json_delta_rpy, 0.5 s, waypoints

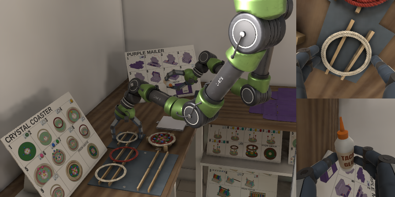R 578 -382 933, 90 37 -21, 17 13 98, 26, tips 0 -22 145, 12 21 146, -12 22 147. L 639 7 808, -1 0 -100, 89 45 -1, 100, tips 0 59 146, 12 -59 147, -12 -57 147. Base. Camera -30 1235 1546, 38 -84 -38, -92 -39 -5

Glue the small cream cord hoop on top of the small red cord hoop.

{"right": {"position": {"x": 0.0, "y": -0.1, "z": 0.0}, "grip": 0.09, "thumb": {"thumb_x": 0.0, "thumb_y": 7.9, "thumb_z": -2.1}, "index": {"index_x": 0.0, "index_y": -6.2, "index_z": -2.0}, "middle": {"middle_x": 0.0, "middle_y": -5.9, "middle_z": -1.4}}, "left": {"position": {"x": 0.0, "y": 0.0, "z": -1.3}, "rotation": {"roll": 0.0, "pitch": -0.1, "yaw": 0.0}, "grip": 0.72, "thumb": {"thumb_x": 0.0, "thumb_y": -4.9, "thumb_z": -0.2}, "index": {"index_x": 0.0, "index_y": 5.0, "index_z": -0.2}, "middle": {"middle_x": 0.0, "middle_y": 5.6, "middle_z": -0.2}}}
